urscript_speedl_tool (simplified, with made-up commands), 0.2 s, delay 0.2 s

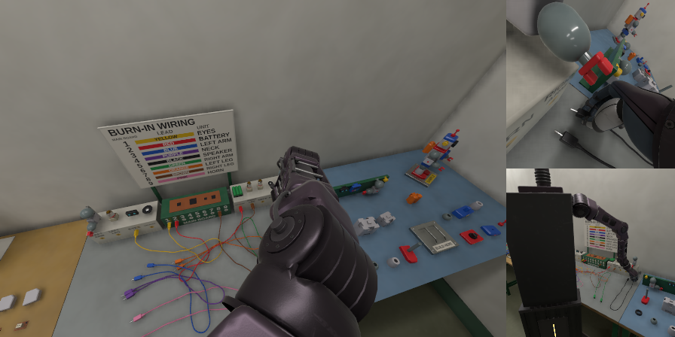R 186 771 479, -3 99 10, 95 0 30, 6, tips 12 31 104, 21 49 106, 5 50 105, -8 34 49, -18 34 44. Base. Head -60 46. Camera 793, 0 72 69, 100 0 0

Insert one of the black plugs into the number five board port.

speedl(in_tool([-0.036, -0.238, -0.117, 0.49, -0.07, 0.20]), a=5)
rq_move(255)
set_thumb([0.000, 0.000, 0.000])
set_index([0.000, 0.000, 0.000])
set_middle([0.000, 0.000, 0.000])
set_ring([-0.002, 0.005, -0.006])
set_little([0.000, 0.000, 0.000])
set_base([0.000, 0.000, 0.00])
set_head([0.00, 0.00])
